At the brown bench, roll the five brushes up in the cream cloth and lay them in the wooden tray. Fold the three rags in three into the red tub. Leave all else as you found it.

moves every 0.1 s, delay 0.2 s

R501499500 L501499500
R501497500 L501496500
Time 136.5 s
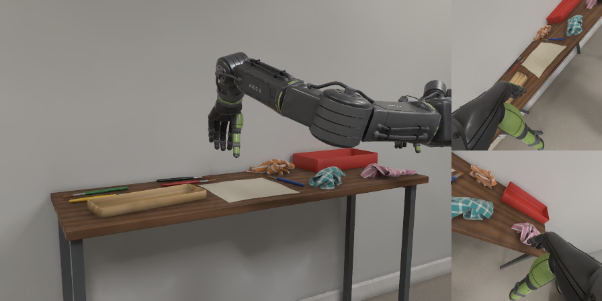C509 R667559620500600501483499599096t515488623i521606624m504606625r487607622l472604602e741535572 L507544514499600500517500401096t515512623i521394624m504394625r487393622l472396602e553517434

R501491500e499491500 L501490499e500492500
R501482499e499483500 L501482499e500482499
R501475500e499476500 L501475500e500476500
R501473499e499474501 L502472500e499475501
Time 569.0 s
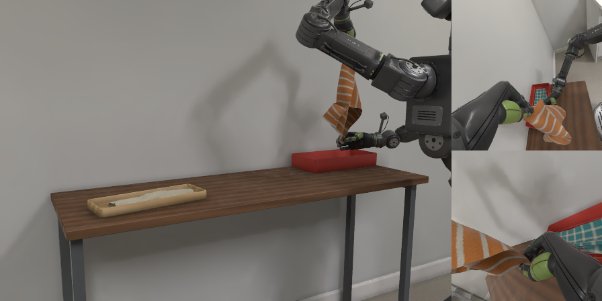C509 R627560683424505436436500577005t516537625i521555625m504558625r487558622l473560610e751537687 L625476667500600499449500414000t511454624i520453625m502449627r488453622l473451609e574461591

Rt500506500i500495500m500495500r500495500l500494499
Rt500507500i500494499m500495500r500495500l500494499
Rt500507499i500494498m500495500r500495500l500495500
Rt501506499i500496499r500495500
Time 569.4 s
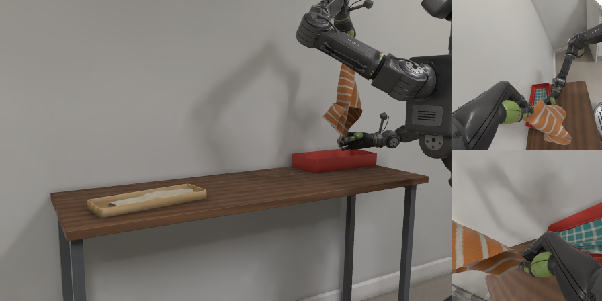C509 R627560683424505436436500577000t514540626i521552626m504552626r487552622l473552609e751537687 L625476667500600499449500414000t511454624i520453625m502449627r488453622l473451609e574461591

Rt502515495i499490496m500496498l500498500
Rt502524492i498486495m501494497
Rt503530488i497483493m501492496
hold
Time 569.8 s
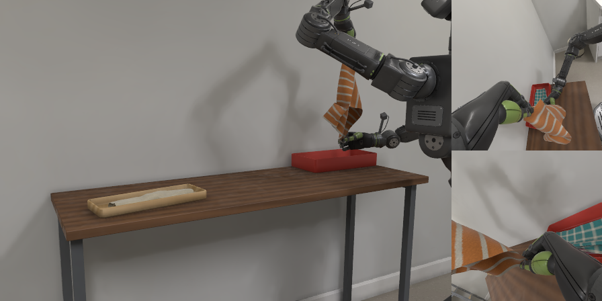C509 R627560683424505436436500577000t515541626i522552626m504550626r487547622l473549609e751537687 L625476667500600499449500414000t511454624i520453625m502449627r488453622l473451609e574461591

hold
hold
hold
hold
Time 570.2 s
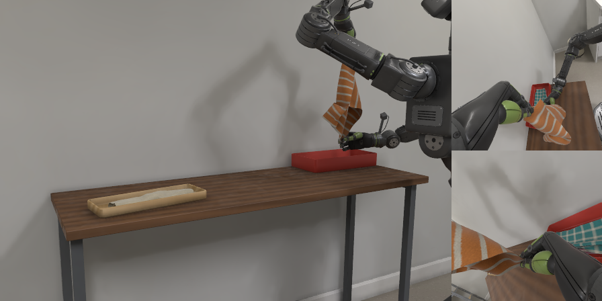C509 R627560683424505436436500577000t515543625i527550626m504550626r487547622l473549609e751537687 L625476667500600499449500414000t511454624i520453625m502449627r488453622l473451609e574461591

hold
Ri493486494
hold
hold
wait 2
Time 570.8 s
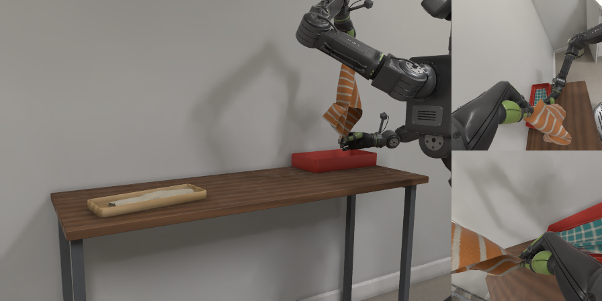C509 R627560683424505436436500577000t515543625i527549625m504550626r487547622l473549609e751537687 L625476667500600499449500414000t511454624i520453625m502449627r488453622l473451609e574461591

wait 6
R503498500500500499500 L499499498
R505497501501500498500 L498500497500499499500
R508495502502500497500 L496501496499498498500
R509494502503500496500 L494501496499498498500
R511494503504500496500 L492501496499497498500
R513494504504500495500 L491502495499497497500
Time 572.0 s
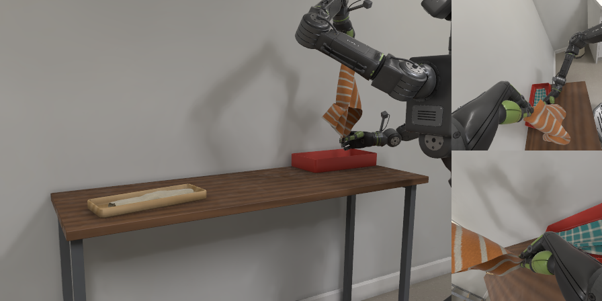C509 R630559684424509436436500577000t515543625i527549625m504550626r487547622l473549609e754533688 L623477666502600499451500413000t511454624i520453625m502449627r488453622l473451609e573462589

R516492504505500494500 L490503494498496496500
R517490505506500494500 L489504493498496496500
R519488505506500493500 L488505492498495496500e494506488
R520487506506500492500 L487506492498495495500e494507487
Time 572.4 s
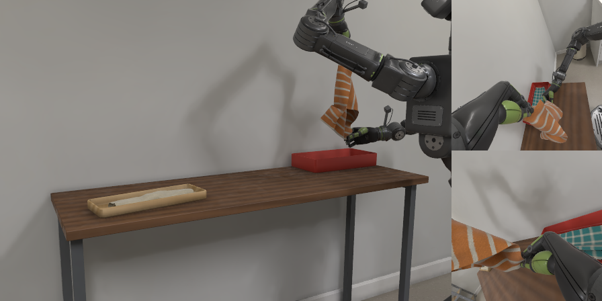C509 R635557686425519437436500577000t515543625i527549625m504550626r487547622l473549609e760525690 L619478664507600497456500410000t511454624i520453625m502449627r488453622l473451609e570465586

R520485506507500491500 L487507492498495495500
R519485505508500491500 L486509492498494495500
R518483505508500491500 L486510493498494495500
R518483505507500492500 L487511493498494495500
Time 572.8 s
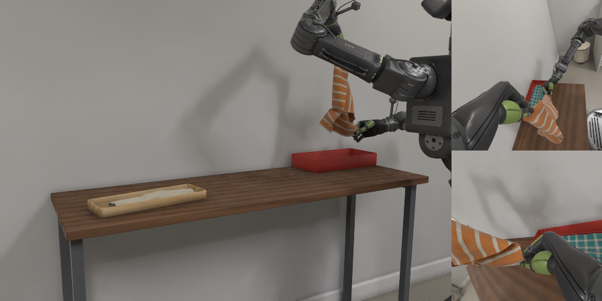C509 R644552689428534440436501577000t515543625i527549625m504550626r487547622l473549609e766510691 L613482661515599494463500407000t511453624i520453625m502449627r488453622l473451609e567469580

R518481504507500492500 L489512493498494495500
R517481504507500491500 L490512493498494495500
R516480504507500491500 L490513494498495495500
R515480503507500492500 L490513494499495494500
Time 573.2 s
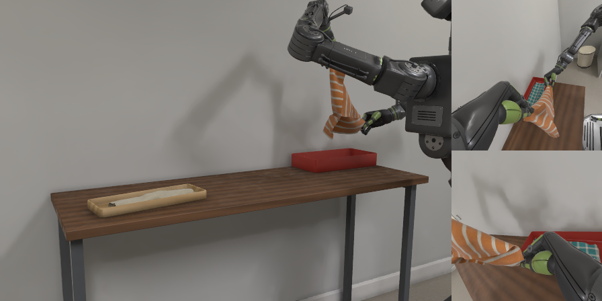C509 R652545691433549445437500578000t515544625i527549625m504550626r487547622l473549609e769491690 L608487658523597493471500404000t511453624i520453625m502449627r488453622l473451609e564474575

R512483502506500493500 L493511495499495495500
R508486501505499494500 L495508496499496497500
R507488501504499495500e496472491 L496507497499497498500
R507490501503500496500e499481492 L496509498500497497500
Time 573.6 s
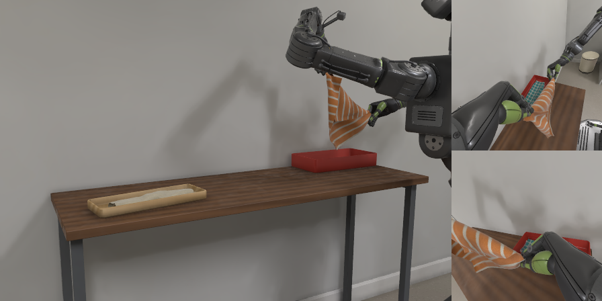C509 R658538693439562451437500578000t515544625i527549625m504550626r487547622l473549609e768473685 L605492656531595493479500402000t511453624i520453625m502449628r488453622l473451609e563479570

R505493500502500497500e500490495 L496512497500496496500
R502497500 L496512496499495495500
L497507497
hold
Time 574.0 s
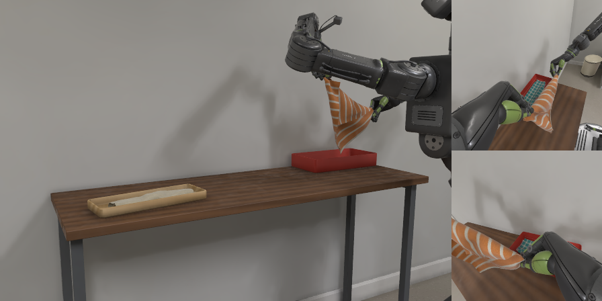C509 R660535694442567453437500578000t515544625i527549625m504550626r487547622l473549609e768467683 L603497655536593494484500401000t511453624i520453625m502449628r488453622l473451609e562482566

hold
hold
hold
hold
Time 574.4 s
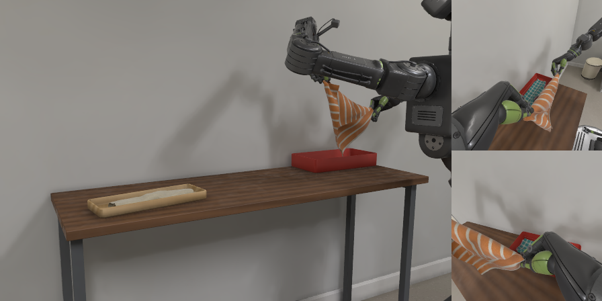C509 R660535694442567453437501578000t515544625i527549625m504550626r487547622l473549609e768468683 L602498655538592494486500401000t511453624i520453625m502449628r488453622l473451609e562483566

hold
L502506500500498498500
L504514500501495495500t506484494i500506497m502506496r499496501l498496501
L505524501501492492500t504505500i501490502m501491499r499483502l497486502
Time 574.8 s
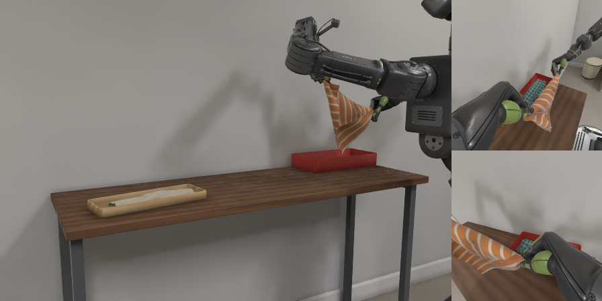C509 R660535694442567453437501578000t515544625i527549625m504550626r487547622l473549609e768468683 L602499655538592495486500401000t511453624i520453625m502449628r488453622l473451609e561483566

L506531502501490490500t504526501i501478502m502481498r499473500l499475501e499513485
L507536502500489489500t503532501i501475500m501480498r499475499l501476499
L508537502501488489500t502528500i499481499m502486498r501485498l502485499
L508538502501487488500t500513499i499489499m501490499l501492499
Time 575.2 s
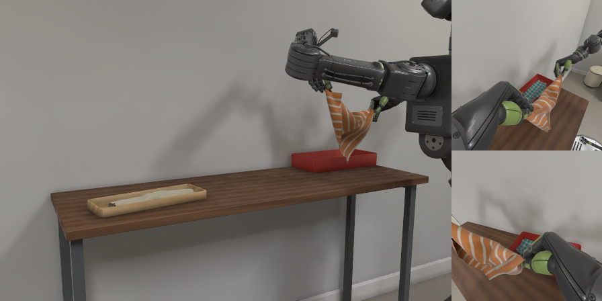C509 R660535694442567453437501578000t515544625i527549625m504550626r487547622l473549609e768468683 L605510656550587501498502400012t515465625i522439627m503436626r486433623l470433611e561489560

L507538502501488488500t500504500r501498500
L506538502501489488500
L505539501501490488500t500499500
L500539498502493487500
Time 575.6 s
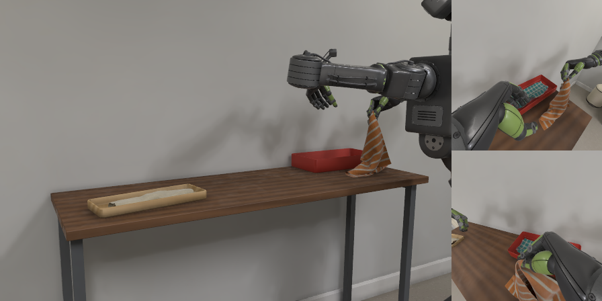C509 R660535694442567453437501578000t515544625i527549625m504550626r487547622l473549609e768468683 L608526658564576512516501401045t515484625i521423625m504423625r487423622l472421610e561496554

L495537496503497486500
L493530496503499489500
R501499499 L494521497503500492500
L497510498
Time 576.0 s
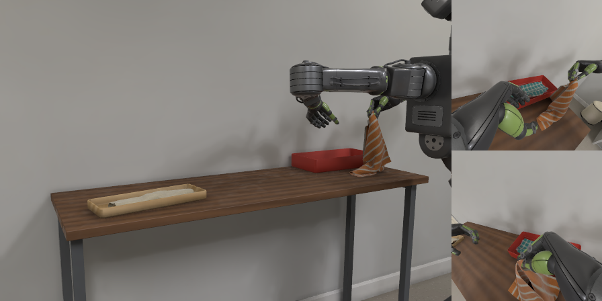C509 R660535694442567453437501578000t514544625i527549625m504550626r487547622l473549609e768468683 L608543657576562519525500403045t515483624i521423626m504423625r487423622l472421610e561502551

hold
hold
hold
hold
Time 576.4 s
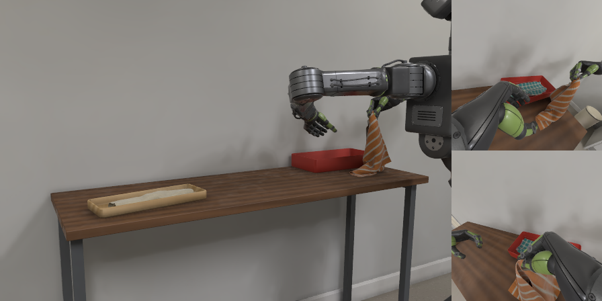C509 R660535694442567453437501578000t515544625i527549625m504550626r487547622l473549609e768468683 L607547657579557520525500403045t515483624i521423626m504423625r487423622l472421610e562503551

hold
hold
hold
hold
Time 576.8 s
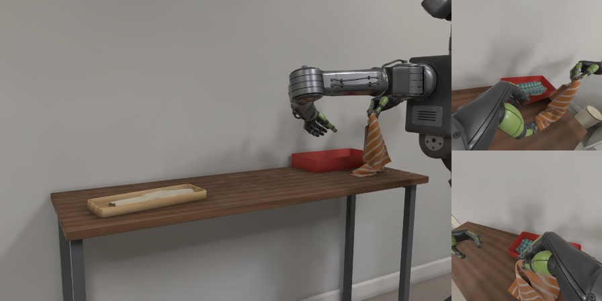C509 R660535694442567453437501578000t514544625i527549625m504550626r487547622l473549609e768468683 L607547657579558520525500403045t515483624i521423626m504423625r487423622l472421610e562503551

hold
hold
hold
hold
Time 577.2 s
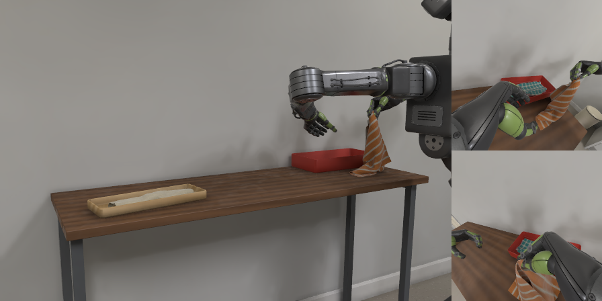C509 R660535694442567453437501578000t515544625i527549625m504550626r487547622l473549609e768468683 L607547657579558520525500403045t515483624i521423626m504423625r487423622l472421610e562503551

hold
hold
hold
hold
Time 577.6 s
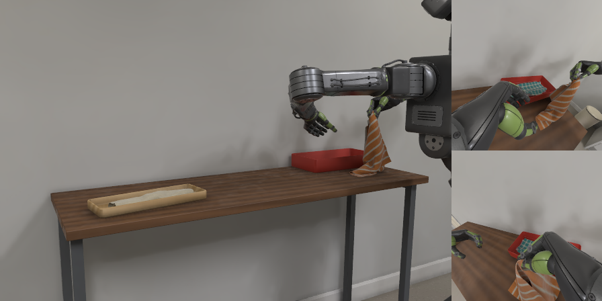C509 R660535694442567453437501578000t514544625i527549625m504550626r487547622l473549609e768468683 L607547657579558520525500403045t515483624i521423626m504423625r487423622l472421610e562503551

hold
hold
hold
hold
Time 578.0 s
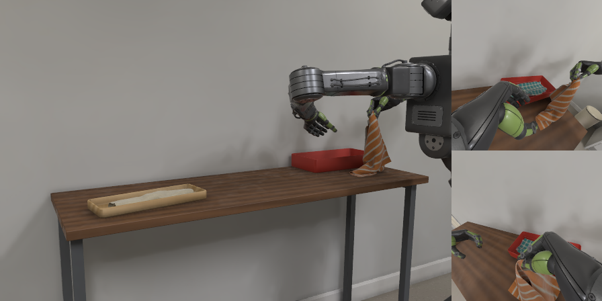C509 R660535694442567453437501578000t515544625i527549625m504550626r487547622l473549609e768468683 L607547657579558520525500403045t515483624i521423626m504423625r487423622l472421610e562503551

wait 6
R499498499
R496496499500501500500
R492495499
R490493498501501500500
R488492498501501499500
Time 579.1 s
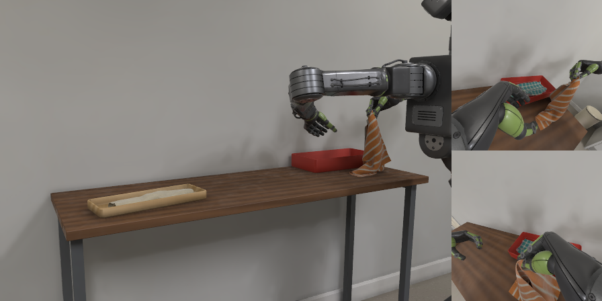C509 R658534694442567453438501578000t515544625i527549625m504550626r487547622l473549609e766466683 L607547657579558520525500403045t515483624i521423626m504423625r487423622l472421610e562503551

R487491498501501499500
R486491499
R487490499501502500500
R488490499501503499500
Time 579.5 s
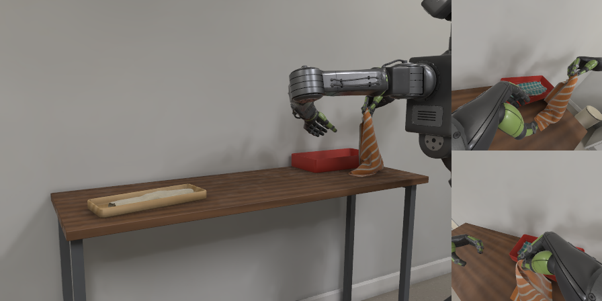C509 R652531693442568455439500579000t515544625i527549625m504550626r487547622l473549609e760462683 L607547657579558520525500403045t515483624i521423626m504423625r487423622l472421610e562503551

R489490499501503499500e488491498
R490490500501503499500e492495500
R492491501501503499500e494497500
R493491501501503499500e496499501
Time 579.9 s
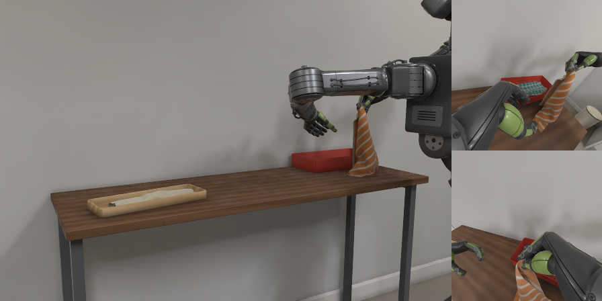C509 R647527693441569458442500582000t515544625i527549625m504549626r487547622l473549609e755458682 L607547657579558520525500403045t515483624i521423626m504423625r487423622l472421610e562503551

R494492501501503500500e500505503
R495492501500503500500e506516508
R498494502500503499500e512528513
R500494502501503499500e514534514
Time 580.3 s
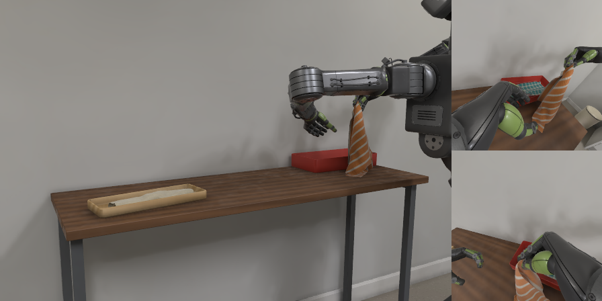C509 R643524694440570461446500584000t515544625i527549625m504549626r487547622l473549609e755461684 L607547657579558520525500403045t515483624i521423626m504423625r487423622l472421610e562503551

R501495502501503499500e512536513
R502496502e509535511
R503496502500502500500e508536510
R504497502501502499500e506537509
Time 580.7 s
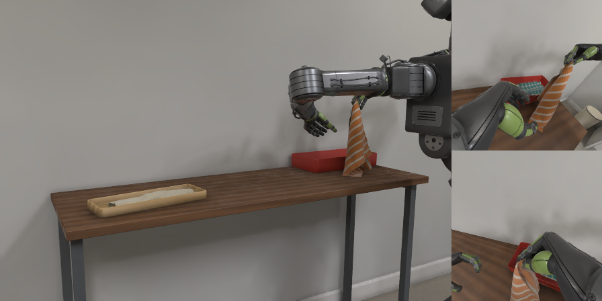C509 R643522695440572464449500586000t515544625i527549625m504549626r487547622l473549609e760475689 L607547657579558520525500403045t515483624i521423626m504423625r487423622l472421610e562503551

R505497501501502499500e505536507
R507498501e505533504
R509499500501501500500e504532502
R511499499501500499500e504532501
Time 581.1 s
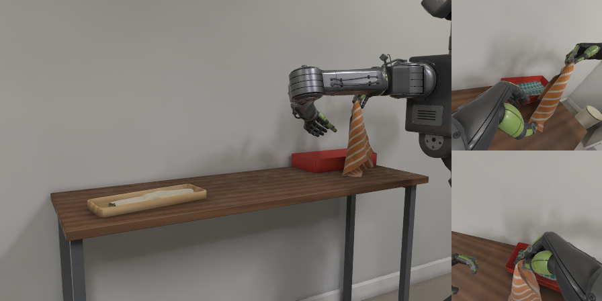C509 R645522697440573467452500588000t515544625i527549625m504549626r487547622l473549609e763491692 L607547657579558520525500403045t515483624i521423626m504423625r487423622l472421610e562503551

R512500499501499499500e506528500
R514501498501498499500e507526497
R515502496500497499500e508527496
R516500496500496499500e508523495
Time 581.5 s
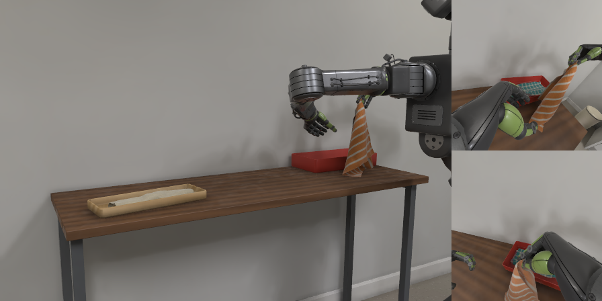C509 R650523696442574467451500587000t515544625i527549625m504549626r487547622l473549609e766503692 L607547657579558520525500403045t515483624i521423626m504423625r487423622l472421610e562503551

R516501496501496499500e510521494
R516501495501496499500e508516494
R515501495500496499500e508514494
R513501496500496500500e507514494
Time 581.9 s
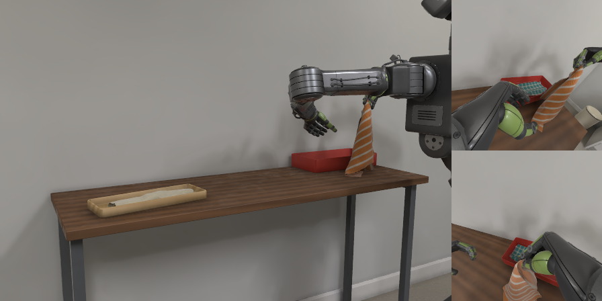C509 R657523695445576465446500584000t515544625i527549625m504549626r487547622l473549609e770512689 L607547657579558520525500403045t515483624i521423626m504423625r487423622l472421610e562503551

R511501496501496500500e506510495
R509500496501497499500e503506497
R507499497500498499500e502503498
R504499498500498500500e503504498
